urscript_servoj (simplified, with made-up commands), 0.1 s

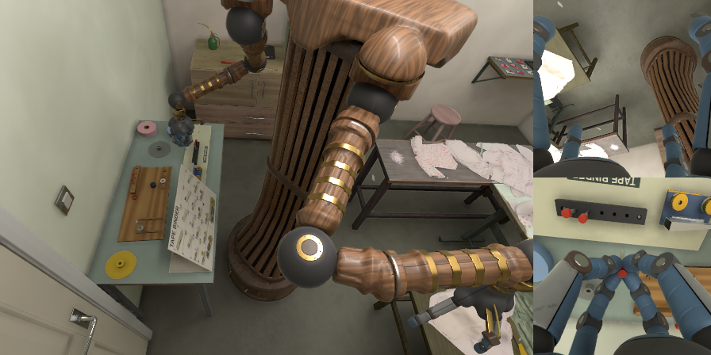R joints -32 -49 50 107 36 -74 -26, 195 -577 153, 1 -1 -100, 99 15 1, 7, tips 0 -13 178, 14 0 178, 0 14 178, -13 0 179. L joints 14 83 87 125 -86 -97 21, 218 690 602, 0 0 -100, 94 -34 0, 195, tips 0 110 179, 110 0 179, 0 -110 179, -110 0 179. Torso joints 756. Base. Camera 734 451 1339, -48 -38 -79, -71 70 10
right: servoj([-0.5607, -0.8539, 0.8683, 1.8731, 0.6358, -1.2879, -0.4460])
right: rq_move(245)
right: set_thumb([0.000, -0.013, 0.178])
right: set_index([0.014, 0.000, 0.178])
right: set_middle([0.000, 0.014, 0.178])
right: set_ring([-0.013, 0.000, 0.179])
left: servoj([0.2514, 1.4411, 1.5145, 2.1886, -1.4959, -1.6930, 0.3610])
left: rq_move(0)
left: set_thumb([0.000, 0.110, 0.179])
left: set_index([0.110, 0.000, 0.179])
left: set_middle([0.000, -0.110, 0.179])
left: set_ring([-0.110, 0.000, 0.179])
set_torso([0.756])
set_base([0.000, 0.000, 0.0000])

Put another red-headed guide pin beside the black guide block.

right: servoj([-0.4656, -0.8758, 0.8475, 1.8740, 0.6508, -1.2726, -0.4789])
right: rq_move(255)
right: set_thumb([0.000, -0.002, 0.171])
right: set_index([-0.003, 0.000, 0.169])
right: set_middle([0.000, -0.003, 0.168])
right: set_ring([0.005, 0.000, 0.168])
left: servoj([0.2496, 1.4398, 1.5156, 2.1876, -1.4951, -1.6921, 0.3638])
set_base([0.000, 0.000, 0.0001])
